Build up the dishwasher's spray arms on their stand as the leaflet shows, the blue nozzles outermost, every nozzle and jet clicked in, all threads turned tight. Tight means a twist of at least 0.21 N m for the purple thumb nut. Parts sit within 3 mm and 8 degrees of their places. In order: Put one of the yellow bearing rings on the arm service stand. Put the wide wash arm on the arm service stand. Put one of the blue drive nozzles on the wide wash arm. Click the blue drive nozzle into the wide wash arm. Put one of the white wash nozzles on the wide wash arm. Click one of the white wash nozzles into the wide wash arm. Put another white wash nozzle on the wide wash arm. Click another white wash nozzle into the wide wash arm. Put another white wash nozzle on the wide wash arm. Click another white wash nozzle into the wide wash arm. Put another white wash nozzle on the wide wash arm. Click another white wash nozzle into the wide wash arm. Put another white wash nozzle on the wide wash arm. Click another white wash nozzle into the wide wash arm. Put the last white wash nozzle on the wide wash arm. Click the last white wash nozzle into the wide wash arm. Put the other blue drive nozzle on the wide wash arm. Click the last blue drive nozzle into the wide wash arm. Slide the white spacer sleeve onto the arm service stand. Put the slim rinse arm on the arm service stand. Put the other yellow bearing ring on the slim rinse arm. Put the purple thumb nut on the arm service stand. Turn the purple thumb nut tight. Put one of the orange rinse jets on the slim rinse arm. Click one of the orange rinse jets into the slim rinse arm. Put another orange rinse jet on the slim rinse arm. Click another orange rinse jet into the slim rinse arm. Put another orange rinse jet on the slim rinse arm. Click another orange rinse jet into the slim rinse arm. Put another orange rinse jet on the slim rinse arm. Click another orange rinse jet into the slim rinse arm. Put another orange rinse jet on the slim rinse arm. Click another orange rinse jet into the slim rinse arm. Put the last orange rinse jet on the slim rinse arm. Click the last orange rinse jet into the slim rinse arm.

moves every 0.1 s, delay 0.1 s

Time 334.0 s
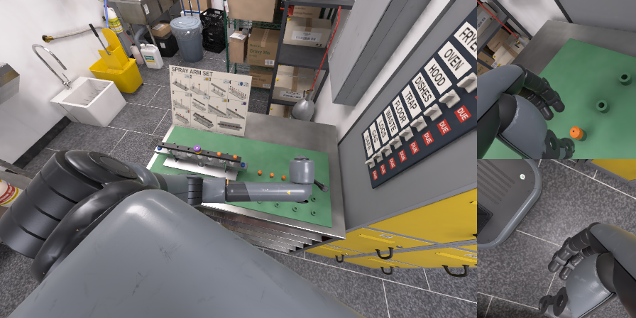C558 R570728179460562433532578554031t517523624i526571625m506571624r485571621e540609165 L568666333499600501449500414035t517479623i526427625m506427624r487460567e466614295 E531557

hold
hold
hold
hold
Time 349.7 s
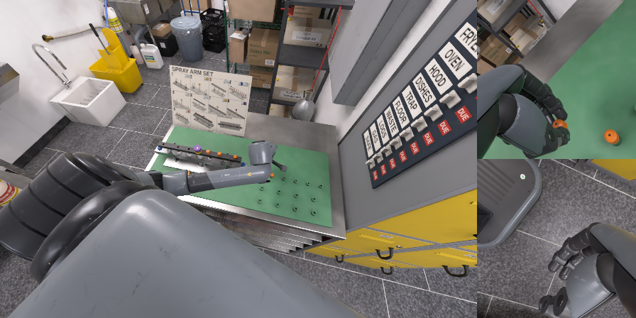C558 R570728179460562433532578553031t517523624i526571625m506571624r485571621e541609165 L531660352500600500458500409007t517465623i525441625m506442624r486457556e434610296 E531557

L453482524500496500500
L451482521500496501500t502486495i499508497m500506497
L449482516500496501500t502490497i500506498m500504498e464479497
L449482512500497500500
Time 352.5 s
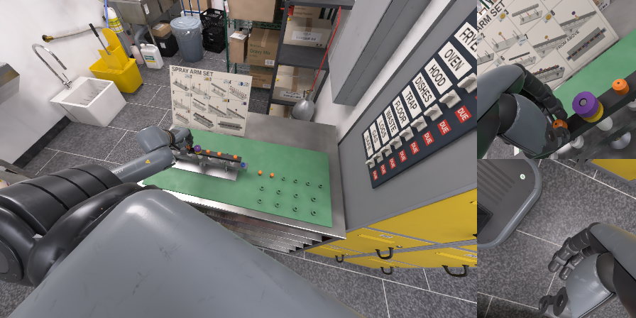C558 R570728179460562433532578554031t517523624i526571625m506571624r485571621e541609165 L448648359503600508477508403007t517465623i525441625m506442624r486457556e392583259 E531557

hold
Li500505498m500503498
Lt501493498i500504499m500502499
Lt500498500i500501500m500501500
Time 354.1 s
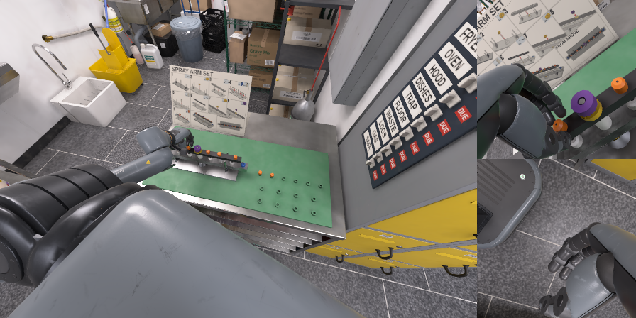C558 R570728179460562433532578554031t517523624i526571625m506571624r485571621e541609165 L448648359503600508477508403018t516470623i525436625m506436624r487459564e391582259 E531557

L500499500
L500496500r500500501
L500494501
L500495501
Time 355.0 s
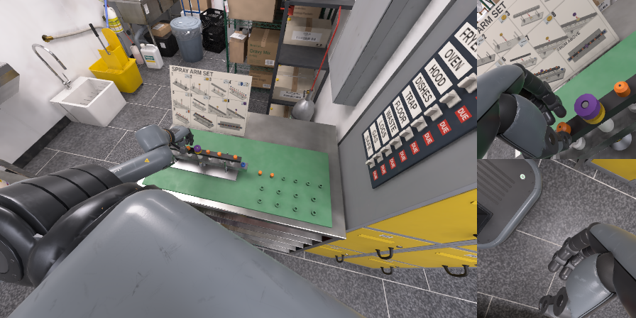C558 R570728179460562433532578554031t517523624i526571625m506571624r485571621e541609165 L448646359503600508477508403016t516470623i525437625m506437624r487460567e391581260 E531557

Lt500496500i499506499m500505500
Lt500496500i499506499m500505500
Li499505500m500505500
Lt500496500m500505500
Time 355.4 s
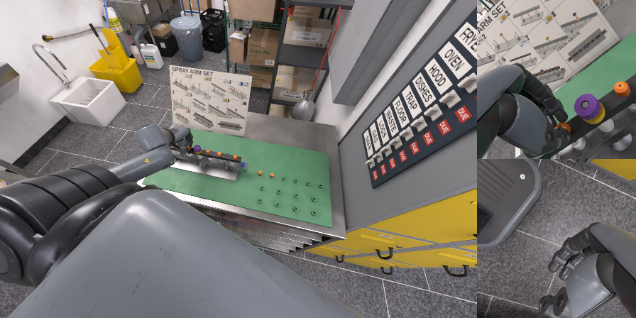C558 R570728179460562433532578554031t517523624i526571625m506571624r485571621e541609165 L448646359503600508477508403005t516465623i524444625m506443625r487460567e391581260 E531557

Lt501500500m500501500
Lt501494498i500502499m500503498r500500499
Lr500500498
L499501500t500492498i500503499m500504498
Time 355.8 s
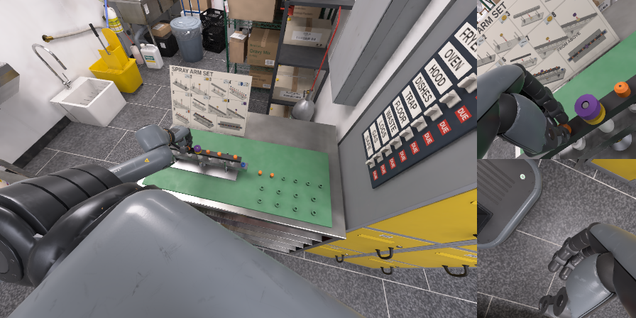C558 R570728179460562433532578554031t517523624i526571625m506571624r485571621e541609165 L448646359503600508477508403002t517464623i524446625m506444625r487460566e391581260 E531557

L499503500i500504499r500500498
L500507500t500494499m500505498
L500510499
L499514499
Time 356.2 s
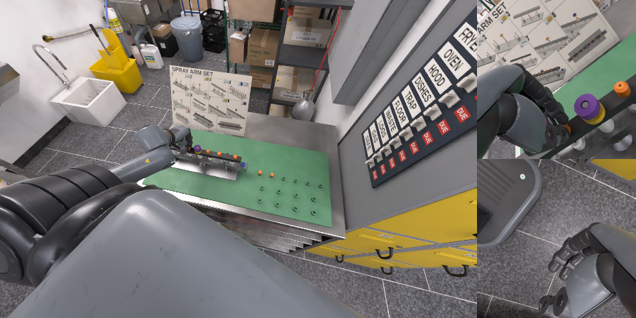C557 R570729179460562433532578554031t517523624i526571625m506571624r485571621e541609166 L448647360503600509477509403001t516463623i524447625m506444625r487460564e391582260 E531557

L499516499
hold
hold
L499505500t501496499i500502499m500504499
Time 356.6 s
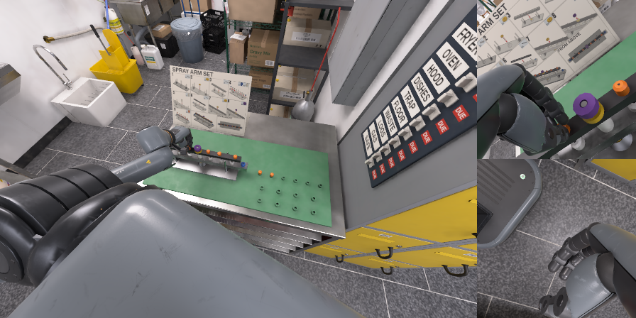C557 R570729180460562433532578554031t517523624i526571625m506571624r485571621e541609167 L448647360502600510477510403001t516463623i524447625m506444625r487460564e391583261 E531557

L499495500t500498500i500501500m500501500
L500487501t500501500i500500499m500500499
L502481500t500502500i500499500m500499499
L509477496t500506500i501492500m500494500r500500501
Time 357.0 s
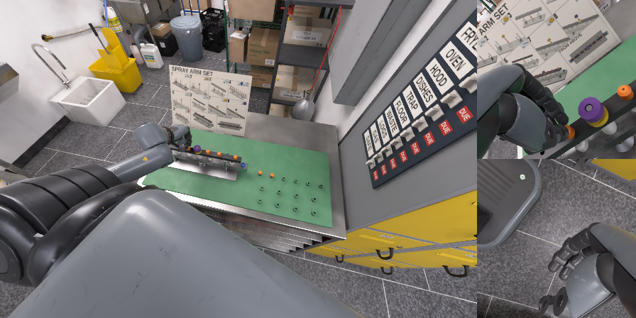C558 R570728179460562433532578553031t517523624i526571625m506571624r485571621e541609165 L449642359503600508477508403001t516463623i524447624m506443624r487460564e390579259 E531557

L518476494500501500500t500511500i501487500m500490500r500500502e496491508
L531485494499502501500t500515500i502483500m500486500e500500515
L541497493499503501500m500489500r500500502
L547505492499504500500
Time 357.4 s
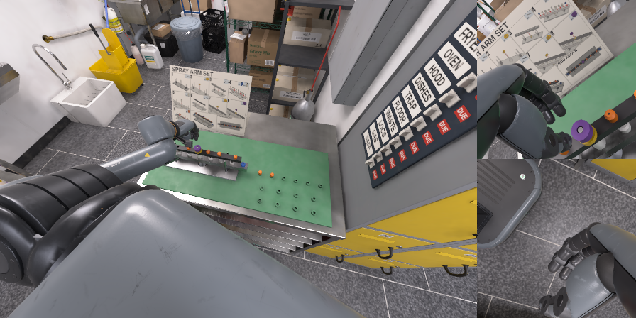C558 R570728179460562433532578554031t517523624i526571625m506571624r485571621e541609165 L461636357502600507474507404030t516477623i526430624m506430624r487460566e391581265 E531557

L550508490499504500500
L550508489499504500500
L550508489499504500500
L551509489498504500500e525525526
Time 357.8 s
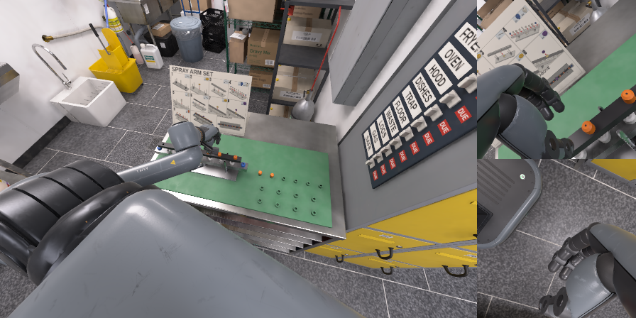C558 R570728179460562433532578554031t517523624i526571625m506571624r485571621e541609166 L483640352502600505469506405035t516479623i526428624m506428625r487460567e399592275 E531557

L551509489498504501500e528524526
L550509490499503501500e532525522
L550508490499503500500e534524519
L550508489499504500500
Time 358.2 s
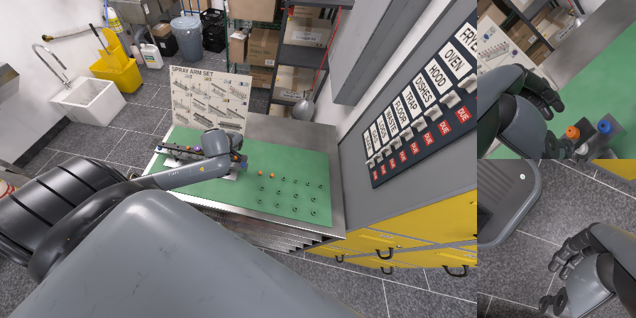C558 R570728179460562433532578554031t517523624i526571625m506571624r485571621e541609165 L505644347501600503464503407035t516479623i526428624m506428625r487460567e413602285 E531557

L551509489499504500500
L550509489499504500500
L550510490499504500500
L547516491499504500500
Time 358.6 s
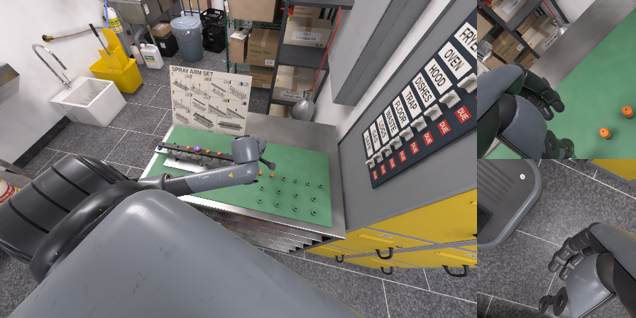C558 R570728179460562433532578554031t517523624i526571625m506571624r485571621e541609165 L527648342500600502458502409035t516479623i526428624m506428625r487460567e430611291 E531557

L543523491499503500500e534509508
L531531493499502499500
L519536496499502499500
L508531498
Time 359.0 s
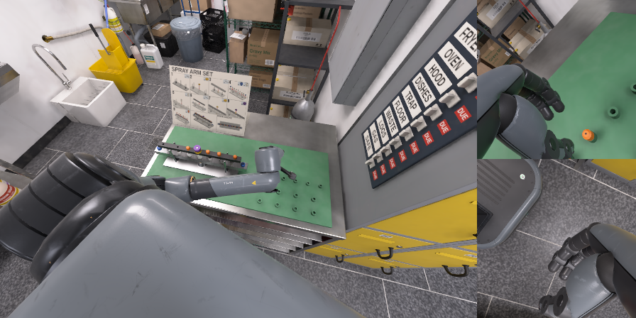C558 R570728179460562433532578554031t517523624i526571625m506571624r485571621e540609165 L541660339500600500455500411035t516479623i526428624m506428625r487460567e442614293 E531557

L502522499
L499512500
L499504500
hold
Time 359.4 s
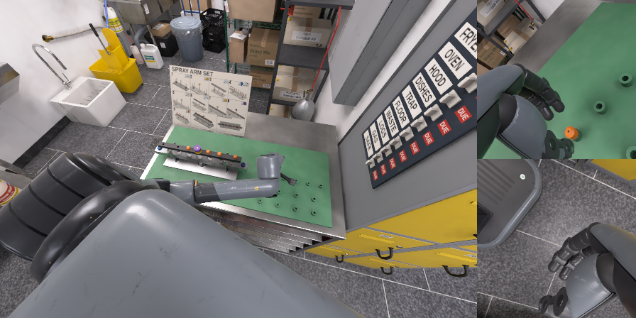C558 R570728179460562433532578554031t517523624i526571625m506571624r485571621e541609165 L542666339500600500455500411035t516479623i526428624m506428625r487460567e443615291 E531557

hold
L499507500t501494500i500505500m500506500
L499515500t501489500i499510500m500511500
L500518500t500488500i499511500m500512500
L500516500t500490500i499510500m500505500
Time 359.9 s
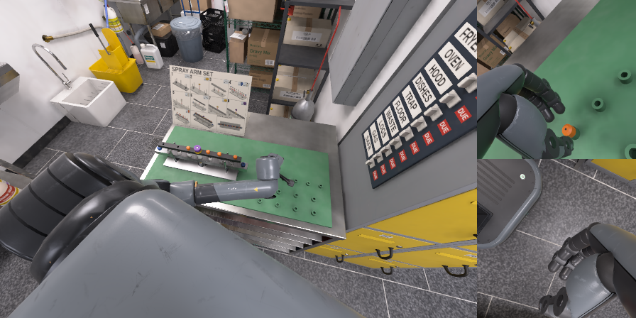C558 R570728179460562433532578554031t517523624i526571625m506571624r485571621e541609165 L542670339500600500455500411021t517472623i525434625m506435625r487460567e444615291 E531557

L500510500t500497500i500505500m500505500
Lt500497500i500503500
Lt501493497i500504498m500505498r500500499
Lt502483494i499508497m500507496r500500497
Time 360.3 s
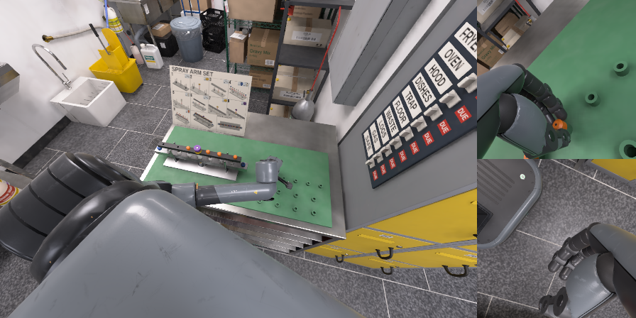C558 R570728179460562433532578554031t517523624i526571625m506571624r485571621e541609165 L542674339500600500455500411010t517467624i525441625m506441625r487460567e444615290 E531557

Lm500507496
L500500500i499508498m500507497r500500497
Lt501485495i499509497r500500497
Lr500500497
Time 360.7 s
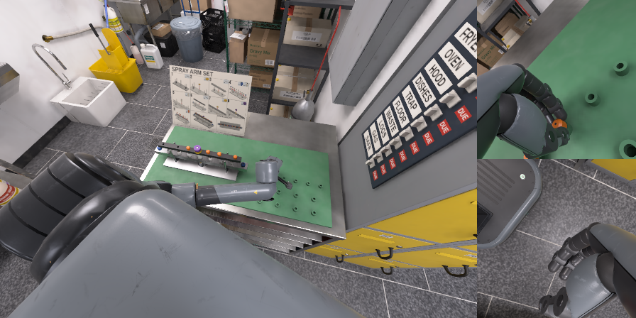C558 R570728179460562433532578554031t517523624i526571625m506571624r485571621e541609165 L542674339500600500455500411007t517465623i525441624m506442624r487460563e444615290 E531557

Li499508497r500500497
L500499500t502486495r500500497
L500493501t502487496i499507498
L498487502m500506498r500499498e496497505
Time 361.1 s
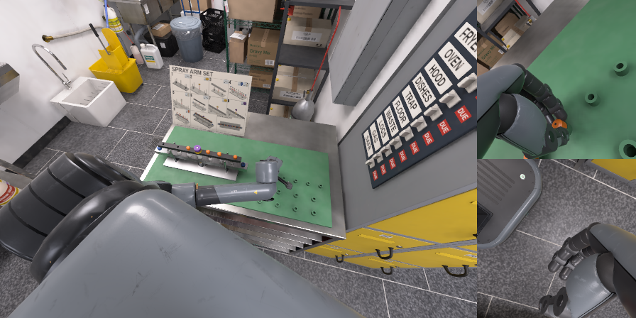C558 R570728179460562433532578554031t517523624i526571625m506571624r485571621e541609165 L542673339500600500455500411007t517465623i525442624m506442624r487460559e444615290 E531557

L490486508500499500500e491495507
L481488515500498500500t501488496r500499499
L471489525500498500500t501489496i500506497m500505497r500499499
L464487532500498500500t501490497i500506498r500499499
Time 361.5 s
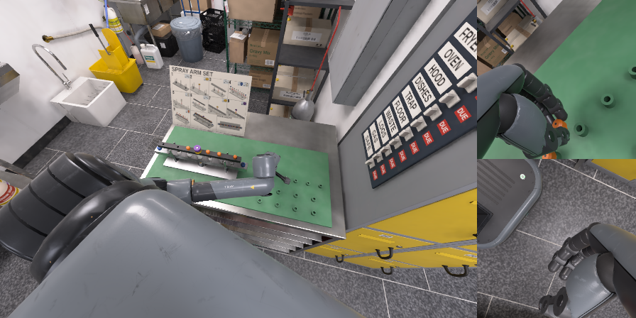C558 R570728179460562433532578554031t517523624i526571625m506571624r485571621e541609165 L536668344500600500456500410007t517465623i525441625m506442625r487459558e437613293 E531557

L460485535500497500500m500505498r500499499
L459485535500497500500t501488496i499507498m500506498e473484509
L458484534500497501500e473482510
L457484532500497501500e474482507
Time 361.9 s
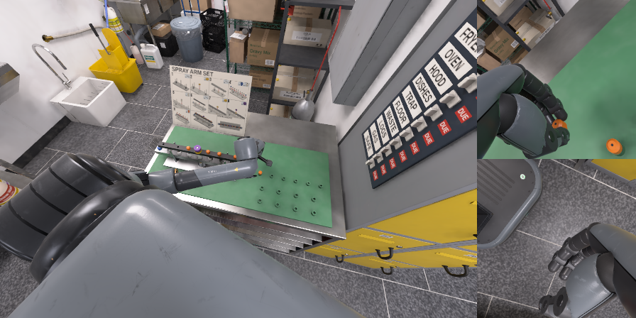C558 R570728179460562433532578554031t517523624i526571625m506571624r485571621e541609165 L519661359501600500460501408007t517465623i525442624m506442624r486457557e426606296 E531557

L455484528500496500500i500506498e473481503
L452483525500496500500
L450483519500497500500t502489497m500505498
L449483513500497500500
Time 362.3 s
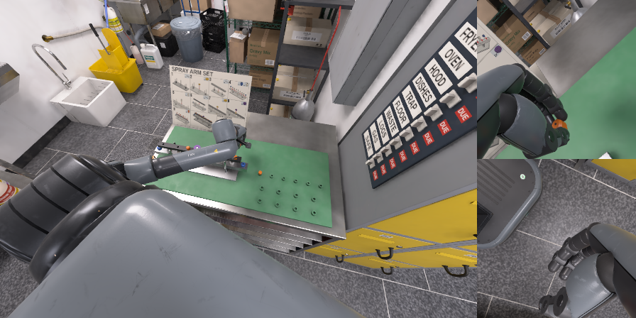C558 R570728179460562433532578554031t517523624i526571625m506571624r485571621e541609165 L499654371500600500465500406007t516465623i525442624m506442625r486457556e413597296 E531557

L448484506500496501500t502488496m500506497
L448484500500497501500t502486495i499507497
L447484494500497500500t501488496m500505497
L448484490500497500500t501487496m500506497
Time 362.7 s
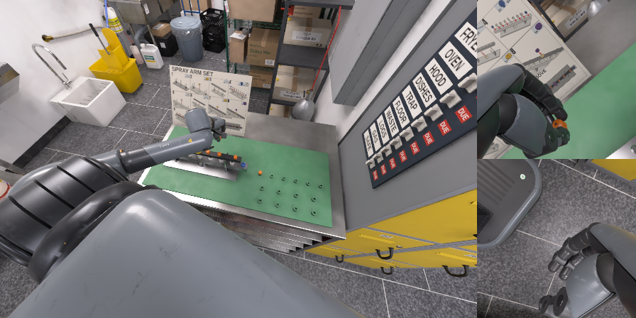C558 R570728179460562433532578554031t517523624i526571625m506571624r485571621e541609165 L476647373500600501469501405007t517465623i525441624m506442624r486457556e399585288 E531557

L448485487499497500500t502484495i499509497m500508497
L449486485499497500500t502482493i499510496m500509496
L450486485500497501500
L452487485500497501500t502483494i499510497m500508496
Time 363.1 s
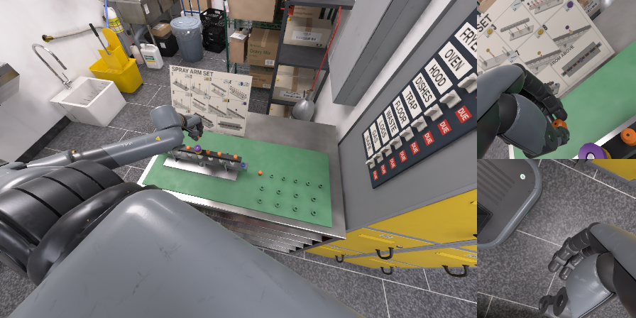C558 R570728179460562433532578554031t517523624i526571625m506571624r485571621e541609165 L453641367501600500474500404006t517464623i525441624m506442624r486457556e388571274 E531557

L459495487500497500500t502484494
L468503490e494486479
L481511495e498495491
L491516499499499501500t501491497i500506498m500505498
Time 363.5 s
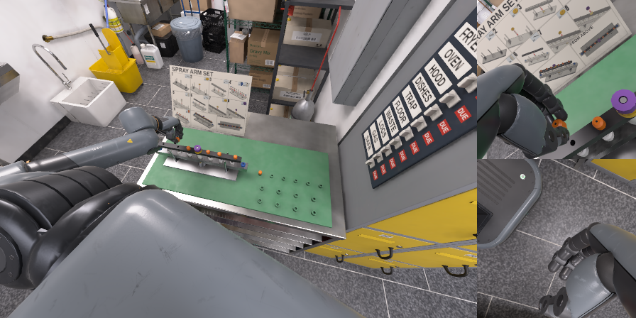C558 R570728179460562433532578554031t517523624i526571625m506571624r485571621e541609166 L437639362501600501477501403006t517464623i525442625m506442624r486457556e385565265 E531557

L498512500m500504498
L500505500t501492497i500505498
hold
hold
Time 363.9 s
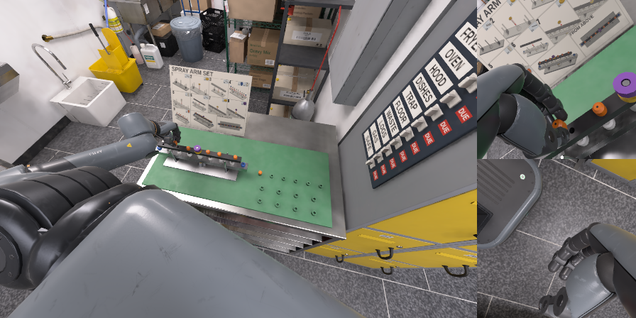C558 R570728179460562433532578554031t517523624i526571625m506571624r485571621e541609165 L435643362500600500478500403007t516465623i525442624m506442624r486457556e385567265 E531557

L501504498503500498500t502487497i500507498m500505498
L503508497505500496500t502486496m500506498
L502509499504500497500t502484495i499508497m500507497
L500507502t502487496m500506497
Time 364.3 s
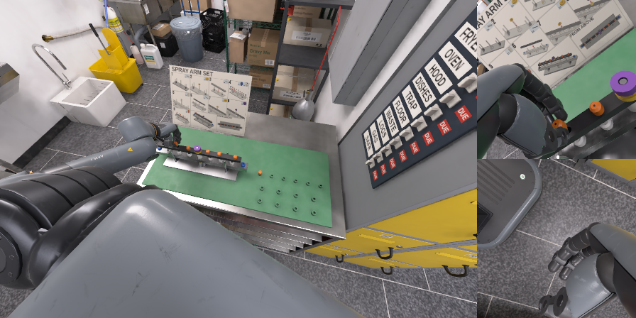C558 R570728179460562433532578554031t517523624i526571625m506571624r485571621e541609165 L436645361503600504478505403007t517465623i525441625m506441624r486457556e387571261 E531557

L499508502t501489496i499507497
L500508501t501490497m500505498
Li500506498
hold
